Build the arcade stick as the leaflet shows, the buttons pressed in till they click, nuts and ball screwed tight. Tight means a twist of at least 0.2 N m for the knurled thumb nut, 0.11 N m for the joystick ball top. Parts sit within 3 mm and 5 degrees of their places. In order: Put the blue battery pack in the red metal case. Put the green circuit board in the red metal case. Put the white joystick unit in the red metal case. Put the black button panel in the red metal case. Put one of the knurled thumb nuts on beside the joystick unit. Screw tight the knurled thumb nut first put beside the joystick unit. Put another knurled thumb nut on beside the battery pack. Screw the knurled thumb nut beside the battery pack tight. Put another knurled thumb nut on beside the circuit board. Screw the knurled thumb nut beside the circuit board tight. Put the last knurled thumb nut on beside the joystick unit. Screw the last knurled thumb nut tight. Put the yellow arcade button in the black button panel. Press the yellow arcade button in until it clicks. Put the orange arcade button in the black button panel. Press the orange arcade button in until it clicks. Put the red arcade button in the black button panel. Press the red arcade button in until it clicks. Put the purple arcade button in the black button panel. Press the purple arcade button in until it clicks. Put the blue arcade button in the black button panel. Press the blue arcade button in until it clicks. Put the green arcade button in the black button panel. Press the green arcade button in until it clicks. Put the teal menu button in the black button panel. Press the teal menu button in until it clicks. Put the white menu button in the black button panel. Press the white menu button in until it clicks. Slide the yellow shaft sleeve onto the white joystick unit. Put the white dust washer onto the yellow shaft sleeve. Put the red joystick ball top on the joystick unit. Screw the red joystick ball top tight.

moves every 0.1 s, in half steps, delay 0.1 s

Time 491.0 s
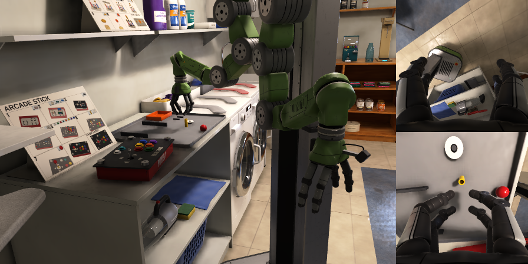C517 R477598656500600499589500455026t518479647i518521646m482521647r482479647e525547597 L574602433500600500421500438126t518574647i518426647m482426647r482574647e557567502

hold
hold
hold
hold
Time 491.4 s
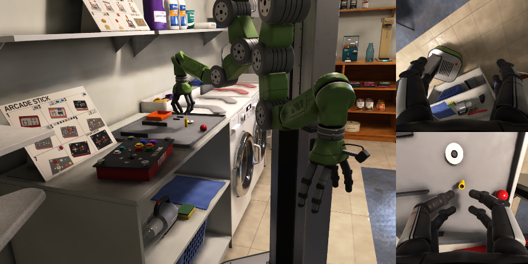C517 R477598656500600500589500455026t518479647i518521646m482521647r482479647e525548597 L574602433500600500421500438126t518574647i518426647m482426647r482574647e557567502

hold
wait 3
R500516500
R503536501
R503542503
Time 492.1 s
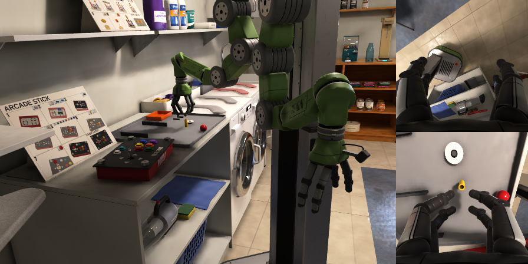C517 R477602656500600500589500455026t518479647i518521646m482521647r482479647e525549597 L574602433500600500421500438126t518574647i518426647m482426647r482574647e557567502

R503540503
R501534502
R500526500500500500500
R501514497
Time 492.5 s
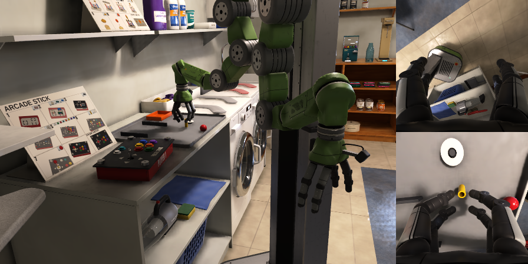C517 R477610657500600500589500455026t518479647i518521646m482521647r482479647e525552597 L574602433500600500421500438126t518574647i518426647m482426647r482574647e557567502

hold
hold
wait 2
Rt500505500i500495500m500495500r500505500
hold
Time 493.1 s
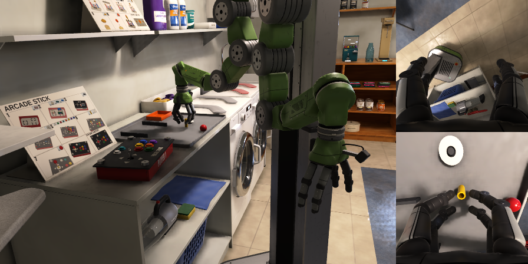C517 R477610657500600500589500455026t518479646i518521646m482521647r482479647e525552597 L574602433500600500421500438126t518574647i518426647m482426647r482574647e557567502

Rt500505500i500495500m500495500r500505500
Rt500505500i500495500m500495500r500505500
Rt500505500i500495500m500495500r500505500
Rt500505500i500495500m500495500r500505500
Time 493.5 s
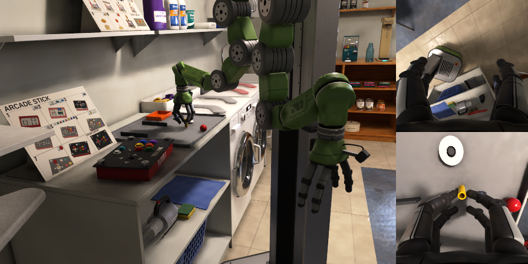C517 R477610657500600500589500455013t518486647i518515647m482514647r482486647e525552597 L574602433500600500421500438126t518574647i518426647m482426647r482574647e557567502

Rt500499500i500500499m500495500r500505500
Ri500500499m500495500r500505500
Rm500495500r500505500
Rt500502499i500499499m500499499r500501499
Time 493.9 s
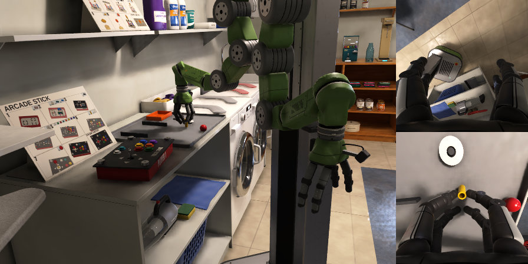C517 R477610657500600500589500455014t518485647i518515647m482508647r482492647e525552597 L574602433500600500421500438126t518574647i518426647m482426647r482574647e557567502

Rt500507498i500493498m500494497r500506497
Rt500510496i500487495m500489494r500511494
Rt500511496i500484494m500486494r500514494
Rr500513494
